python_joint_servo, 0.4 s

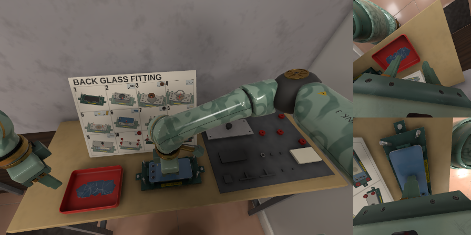R joints 90 13 -108 108 102 -88 33, 366 -12 44, -1 0 -100, -100 0 1, 0. L joints 48 73 -46 133 116 -117 49, 346 317 128, -1 0 -100, 71 71 -1, 56. Torso joints 314. Base. Head -7 49. Camera 153 -9 547, 66 -8 -75, -12 -99 0
right.servo_j([1.568, 0.235, -1.886, 1.879, 1.779, -1.531, 0.577])
right.gripper.move(0.000)
left.servo_j([0.829, 1.271, -0.812, 2.321, 2.031, -2.044, 0.850])
left.gripper.move(0.056)
torso.move(0.314)
base.move(0.000, 0.000, 0.000)
head.move(-0.119, 0.849)

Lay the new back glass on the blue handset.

right.servo_j([1.615, 0.270, -1.870, 1.927, 1.824, -1.545, 0.580])
left.servo_j([0.831, 1.271, -0.812, 2.323, 2.032, -2.045, 0.853])
